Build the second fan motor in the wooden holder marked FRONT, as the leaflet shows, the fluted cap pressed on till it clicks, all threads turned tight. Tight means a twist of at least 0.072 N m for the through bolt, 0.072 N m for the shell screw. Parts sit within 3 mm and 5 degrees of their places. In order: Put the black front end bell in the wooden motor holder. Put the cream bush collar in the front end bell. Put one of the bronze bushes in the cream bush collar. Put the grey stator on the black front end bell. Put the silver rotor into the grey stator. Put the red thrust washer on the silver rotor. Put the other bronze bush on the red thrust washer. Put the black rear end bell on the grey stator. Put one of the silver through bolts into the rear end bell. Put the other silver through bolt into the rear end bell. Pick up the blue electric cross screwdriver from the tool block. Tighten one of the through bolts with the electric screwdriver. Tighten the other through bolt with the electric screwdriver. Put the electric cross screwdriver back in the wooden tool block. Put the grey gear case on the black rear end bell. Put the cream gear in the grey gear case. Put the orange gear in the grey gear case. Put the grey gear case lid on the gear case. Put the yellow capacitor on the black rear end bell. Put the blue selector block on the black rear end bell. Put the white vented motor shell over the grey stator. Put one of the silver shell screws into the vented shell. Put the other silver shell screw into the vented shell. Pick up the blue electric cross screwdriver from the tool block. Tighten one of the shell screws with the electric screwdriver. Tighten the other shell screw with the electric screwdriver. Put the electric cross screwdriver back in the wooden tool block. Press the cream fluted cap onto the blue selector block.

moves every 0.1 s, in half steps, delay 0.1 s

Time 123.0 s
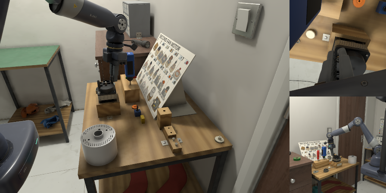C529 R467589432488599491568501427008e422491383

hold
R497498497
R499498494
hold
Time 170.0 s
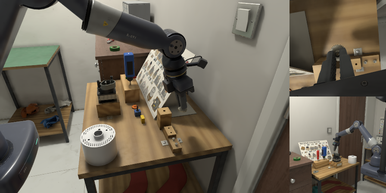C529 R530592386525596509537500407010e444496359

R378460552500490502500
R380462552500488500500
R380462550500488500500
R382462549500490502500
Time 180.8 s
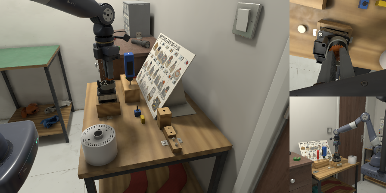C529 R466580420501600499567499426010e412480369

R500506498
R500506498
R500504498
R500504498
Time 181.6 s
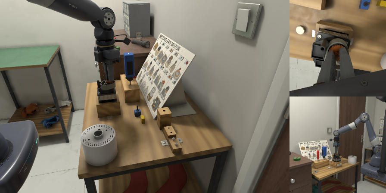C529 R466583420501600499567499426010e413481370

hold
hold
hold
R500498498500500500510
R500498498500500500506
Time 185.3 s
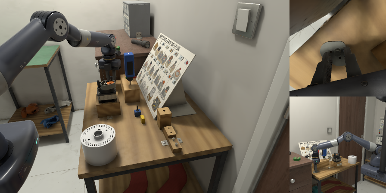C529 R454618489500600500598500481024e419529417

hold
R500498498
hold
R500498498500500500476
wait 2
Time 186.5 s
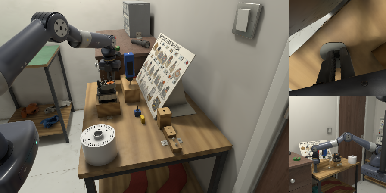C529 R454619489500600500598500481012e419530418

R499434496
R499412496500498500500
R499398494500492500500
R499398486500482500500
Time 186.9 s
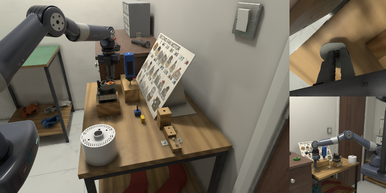C529 R454606489500600500598500482012e418524415

R504408462500468500500
R508416435500452500500
R510432410500434500500
R512442391500418498500
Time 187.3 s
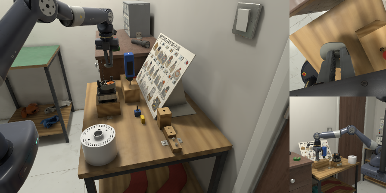C529 R455587482500600500600500505012e417510407

R514456380500412498500
R514466380498410498500
R517474375498406498500
R517480373498408498500
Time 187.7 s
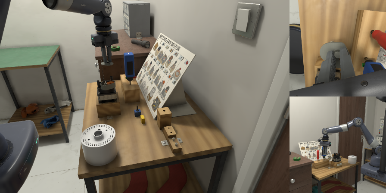C529 R457577457500600501577499564012e414491389

R515484374498416498500
R514490380498426500500
R512502399498444500500
R510514424500462498500
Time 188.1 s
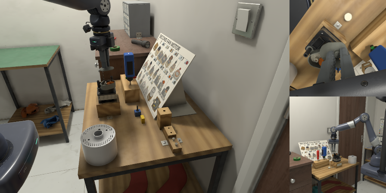C529 R461573430500600500524500597012e410480372

R506522456500478498500
R504524481500490500500
R501516494
hold
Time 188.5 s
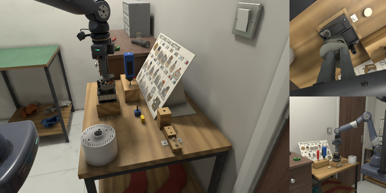C529 R462578420500600500505500600012e409479367

hold
hold
R500500498
R502504500498500500500
R502508500
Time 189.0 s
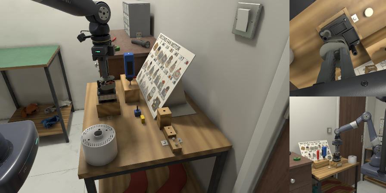C529 R462578420500600500505500600012e409479367

R500510500
R500510498
R500508498
R500506498
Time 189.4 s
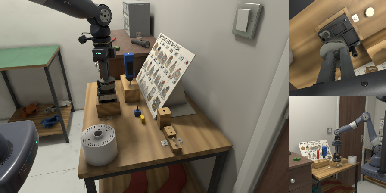C529 R462581420500600499505501600012e410479368

R500504498
R500504498
R499504496
R499504496
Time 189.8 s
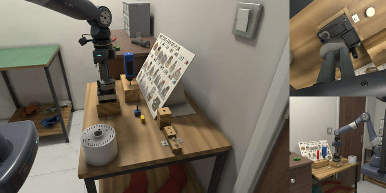C529 R462582420500600499505501600012e411480369

R500502498
R500502498
hold
hold
R500500498500500500510
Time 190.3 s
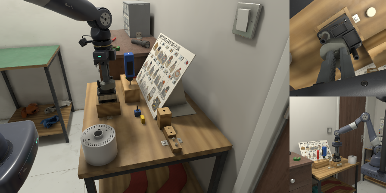C529 R462583420500600499505501600012e411480369

R500500498500500500507
hold
hold
R498490498
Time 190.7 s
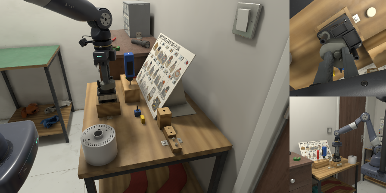C529 R462583420500600499505501600019e411480369

R498476498
R503468495500502500500
R511472493500506500500
R528490486500516500500
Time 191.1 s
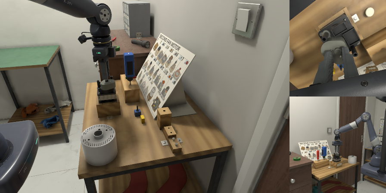C529 R462579420500600499506501600019e410479368

R550510474500534500500
R570532464500556500500
R583548459502576500500
R586556456502590500500
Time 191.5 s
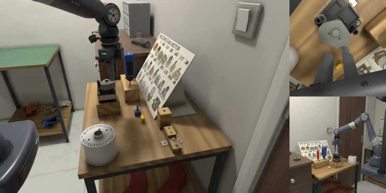C529 R472581415500600499530501595019e415481368

R586560456500594498500
R579568460500590498500
R568574464502580498500
R551568472502562500500
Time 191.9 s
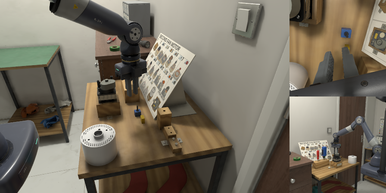C529 R491594406500600499584501555019e430489369

R529554483500538500500
R511532493500518498500
R500512498
hold
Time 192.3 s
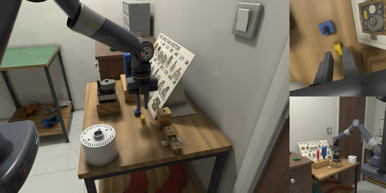C529 R498606402500600500597500526019e439496371

R498498498
hold
R498504498500502500507
R498514498
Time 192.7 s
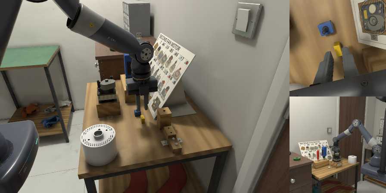C529 R498607402500600500597500525020e438496371

R497526497500502500500
R497536497
R498538498
R500530500
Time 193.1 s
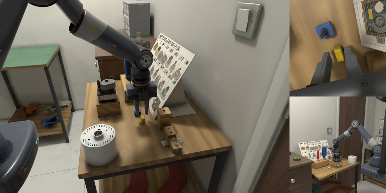C529 R497613402500600500597500524026e441498372

R500518498
hold
hold
hold
R500498498500502500475
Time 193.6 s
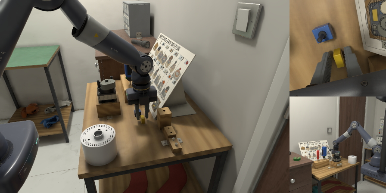C529 R498617402500600500597500524026e442500373

hold
hold
hold
hold
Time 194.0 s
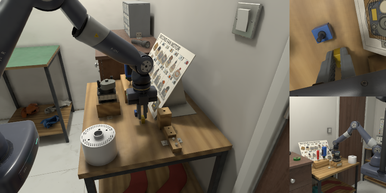C529 R498617402500600500597500523012e442501373

hold
R498488498
R498472498
R496446501
R490416502
R476394510
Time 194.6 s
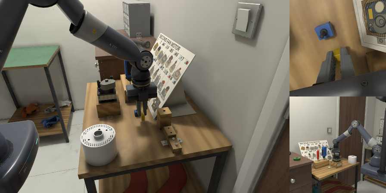C529 R497611402500600500597500523012e440498372

R457386520
R437390531500502500500
R417404539
R402428547500502502500
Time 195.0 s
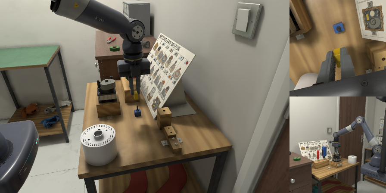C529 R489588406501600500597499522012e426486368

R391444555
R391460555498502502500
R393472553
R414488544
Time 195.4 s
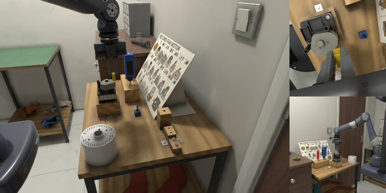C529 R467575418501600499598499521012e411479366

R439504530
R467520516
R487530505
R498526500
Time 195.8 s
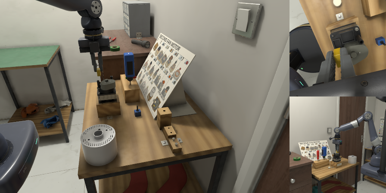C529 R454575425500600499598500521012e405478368

R500514498
hold
hold
hold
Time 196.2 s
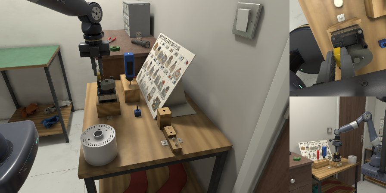C529 R453579426500600499598500521012e406479369

R500500498
R500504498
R500510498
R502512498
R502510498
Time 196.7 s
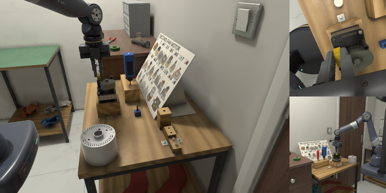C529 R453581426500600499598500521012e407479369

R500510498499500496500
R500510498492500490500
R499508496484500483500
R500506498486500485500
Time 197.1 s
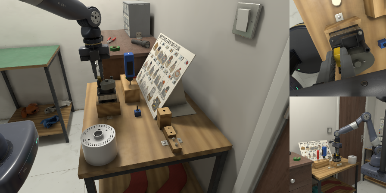C529 R453583426504600496598497521012e407479371

R500504498492500492500
R499504496
R499502496
hold
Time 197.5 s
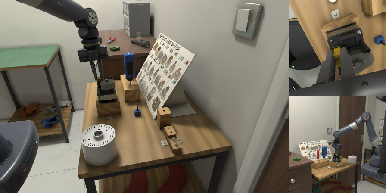C529 R454584426511599489597492521012e406480373

R498502498
R496502499
hold
R498504498
R500502498503500503500
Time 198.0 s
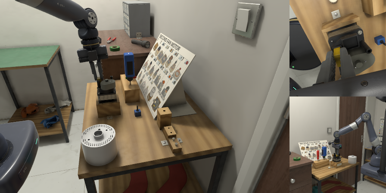C529 R453584426511599489597492521012e406480373

R500502498504500507500
R500500498504500507500
R502502498502500508500
R502502498502500510500
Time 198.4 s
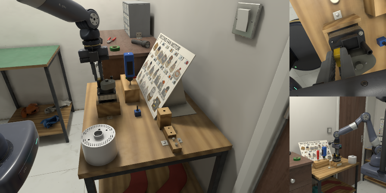C529 R453585426507599491598495521012e407480373

R502504498502500510500
R500504498
R500504498
hold
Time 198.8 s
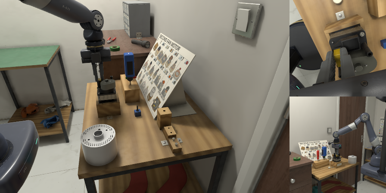C529 R454586426501600492598500521012e409481374

hold
R500498498
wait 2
R500500498
R500500498500500500510
R500500498500500500505
hold
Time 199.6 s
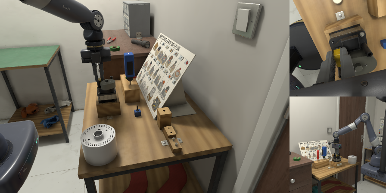C529 R454586426501600492598500521015e409481374

R500498498
R500492498
R500480498
R501470496
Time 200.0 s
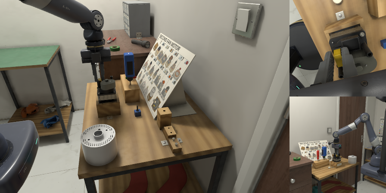C529 R454585426501600492598500521017e409481374

R505464495502502500500
R520468489502508500500
R549480479502518500500
R577498470504530499500
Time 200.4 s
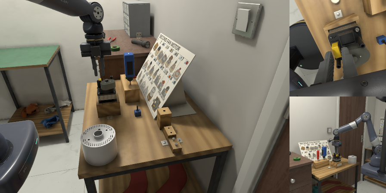C529 R456578425501600493598500518017e408480371

R602510463506544499500
R610524459506552499500
R606540460506556499500
R593556467506554499500
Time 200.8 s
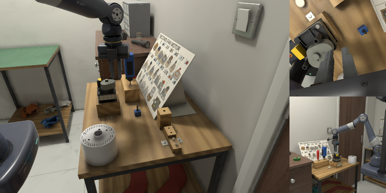C529 R476581417500600496599499488017e418483371

R570572474506546499500
R542576484504534499500
R519562492502522498500
R505538497502512498500
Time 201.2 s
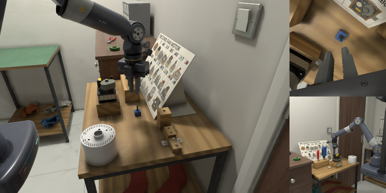C529 R491595412499600500589501455017e431491373

R500518498
hold
hold
R500510498
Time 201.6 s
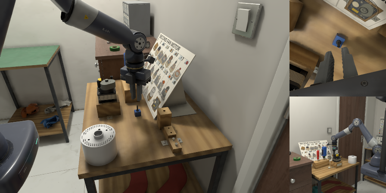C529 R492601412500600500587500450017e433493374

R501524496500498500500
R501538496
R502544498
R500538498
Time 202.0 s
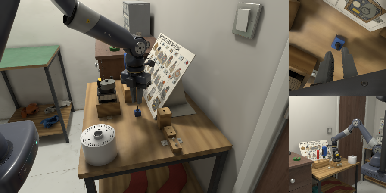C529 R492605411500600500587500451017e435495375

R500526498
R500512498
hold
hold
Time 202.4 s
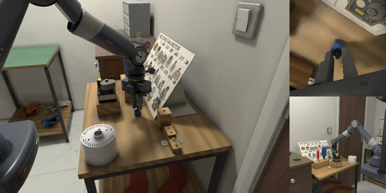C529 R493612411500600500587500451017e438498376

R498498498
R498498498500500500483
hold
hold
hold
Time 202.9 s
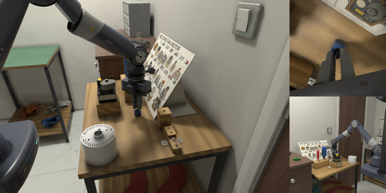C529 R492612411500600500587500451007e438498376

R500496498
R500484498
R498466498
R496436499
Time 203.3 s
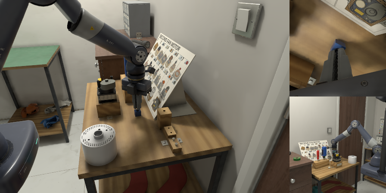C529 R493611411500600500587500451005e438498376

R492410502500502500500
R483392506
R472386510500502500500
R455390518500504500500
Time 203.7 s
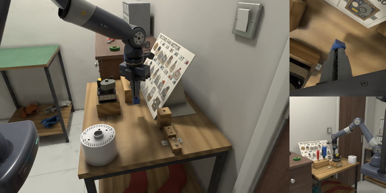C529 R491593412500600500587500450005e430491372

R440406526498504500500
R424428536498504502500
R411450543500504502500
R407466543
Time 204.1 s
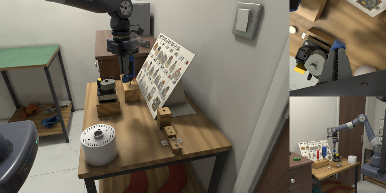C529 R479573418500600499585499448005e418483369

R416478537500502500500
R439496528
R463512517500502502500
R485524505
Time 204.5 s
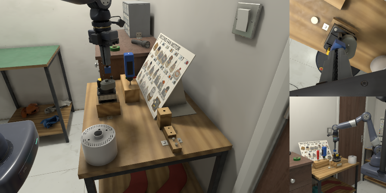C529 R462568427501600499584499447005e408479369

R496528501
R500518498
R500506498
hold
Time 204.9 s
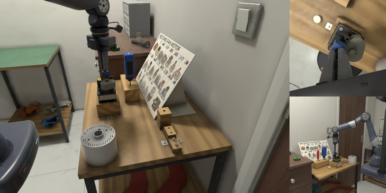C529 R460573428500600499584500446005e409480370

hold
R500500498
R500504498
R500508498
R500510498
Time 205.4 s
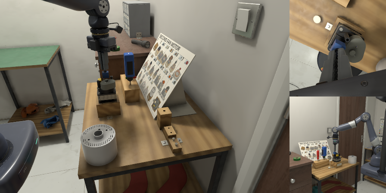C529 R460574428500600499584500446005e409480370

R500510498
R499510496
R499508496502500502500
R501508496506500507500
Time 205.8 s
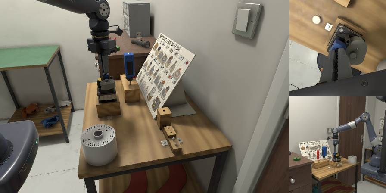C529 R460577428500600499584500446005e410480371

R501508496508502510500
R501506496
R500504498503500503500
R500504498
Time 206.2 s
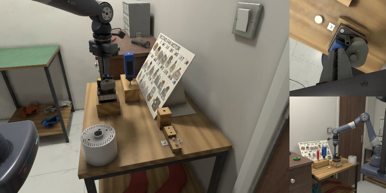C529 R460578428495600504584507445005e411481371

hold
hold
R501498496
hold
R503500495
